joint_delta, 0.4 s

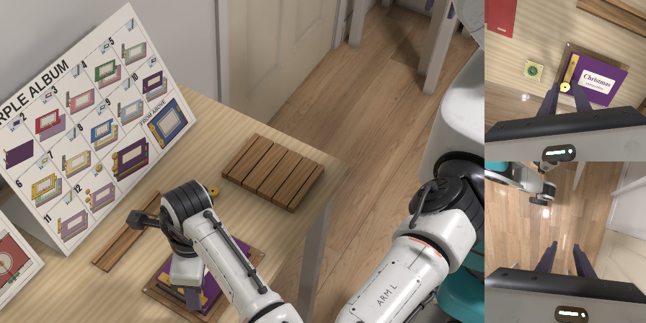R joints 126 82 -101 123 -71 108 -49, 320 -360 989, 0 0 -100, 100 5 0, 42. L joints 47 90 -44 110 91 -93 -128, 359 465 873, 0 0 -100, 52 -85 0, 34. Torso joints 291. Base. Camera -36 867 1915, 37 -51 -77, -80 -59 0

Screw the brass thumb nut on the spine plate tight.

L491499510500499498987500 B500500500
